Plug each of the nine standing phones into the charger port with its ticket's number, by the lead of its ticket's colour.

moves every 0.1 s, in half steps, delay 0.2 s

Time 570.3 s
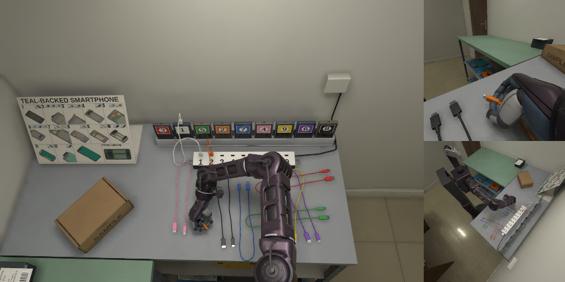C558 R469804343533579448416500446000t514531590i516546592m505538553r492535548l482535543e526735365

R516468518503526510500
R521464527504536513500
R528462535509546516500
R531464539513552515500
R534464542519556513500
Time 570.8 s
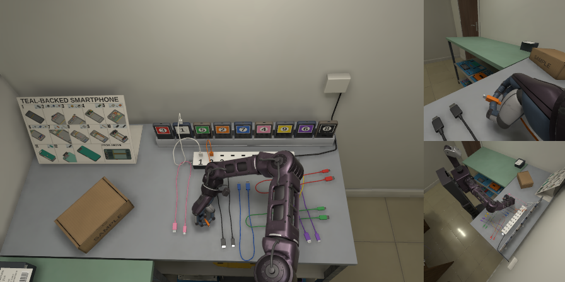C558 R471799347520581445409496460000t514531590i516546592m505538553r492535547l482535543e536732364

R532466543522556510500
R531466541525554505500e594482450
R531466541526554503500
R531466541529552499500
R531466541530550497500r500501499
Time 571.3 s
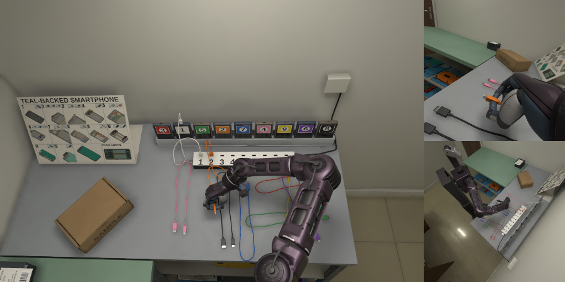C558 R478791357489590457401489503000t514531590i516546592m505538553r492535547l482535543e560725355

R525470534529544493500e490384480
R520474530525538492500e453366491
R516476526523534493500e419360496
R517476528526536490500e397370492
R521474533529538487500e389388486
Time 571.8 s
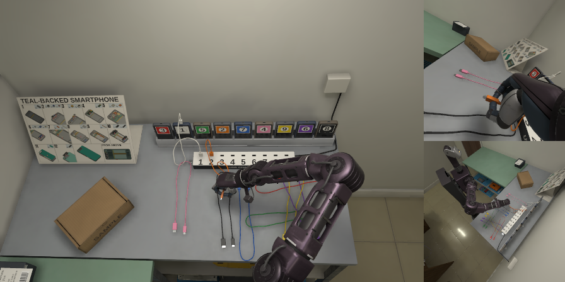C558 R485783368481597486408487538000t514531590i516546592m505538553r492536547l482535543e564703347

R526472538533542479500e392408481
R529468539533542479500e403430477
R532466543534544475500e409446478
R530466543534544473500e416460480
R531466545533544471500t502506497e419470483
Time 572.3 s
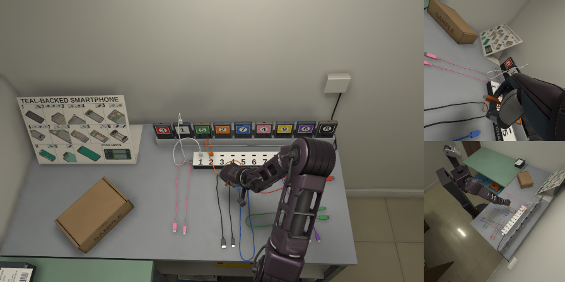C558 R491776377493599515423485562000t514531590i516546592m505538553r492536547l482535543e539677344

R533464546532544469500t502507496i502493496e420478485
R534462548530544468500t502509495i502492495e424486486
R534462548527542466500t502510495i502490494e443496492
R534460550525542465500t501511494i500489493e458504500
R535458552522544462500t502512493i501488492e462510507
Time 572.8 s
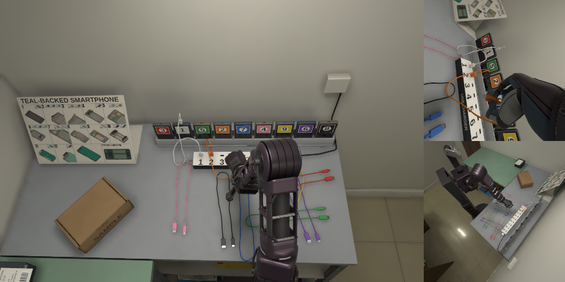C558 R500767390526589538445481582000t515531590i517546592m505538553r492536547l482535543e520669339

R537456553517544461500t502511495i502490494e459514510
R538456557513546460500t502509495e461520516
R539454559507546460500t502511495i502490494e472526523
R539454559502546460500t502512494i502489493e485536534
R537458553495540462500e485538534
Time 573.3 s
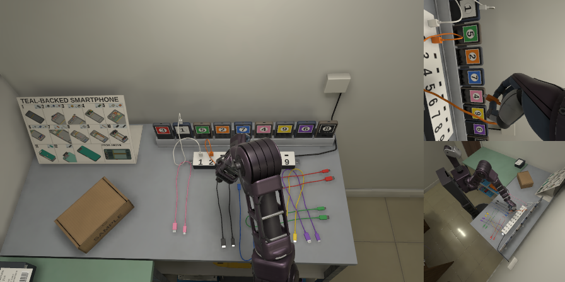C558 R510756403565568534471480594000t515531590i516546591m505538553r492536547l482535543e510671340

R536464548492536467500
R528470535492528473500
R518478524494518481500
R510486512496510489500t502511494
Rt501507496i501493496
